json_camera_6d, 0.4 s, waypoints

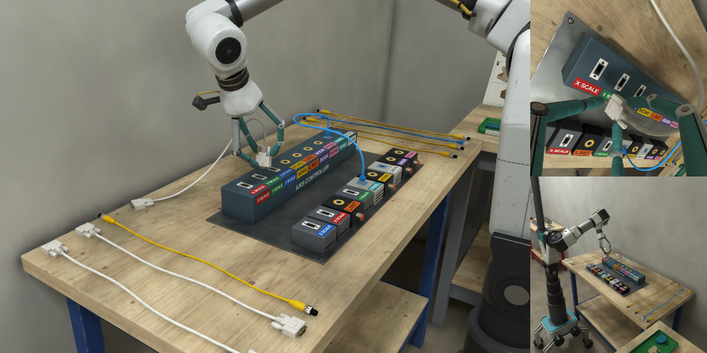R -8 -51 1039, 24 62 74, 45 -75 48, 37, tips 0 -30 200, 20 9 200, -20 10 200. Base. Camera 532, 0 -91 -41
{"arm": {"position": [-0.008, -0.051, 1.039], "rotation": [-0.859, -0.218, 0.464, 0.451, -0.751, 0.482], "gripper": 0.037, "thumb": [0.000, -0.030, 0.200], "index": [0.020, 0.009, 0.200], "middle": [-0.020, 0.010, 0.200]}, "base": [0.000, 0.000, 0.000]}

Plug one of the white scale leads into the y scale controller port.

{"arm": {"position": [-0.020, -0.042, 1.080], "rotation": [-0.812, -0.263, 0.521, 0.492, -0.788, 0.370], "gripper": 0.022, "thumb": [0.000, -0.030, 0.200], "index": [0.007, 0.007, 0.197], "middle": [-0.008, 0.008, 0.197]}, "base": [0.000, 0.000, 0.000]}
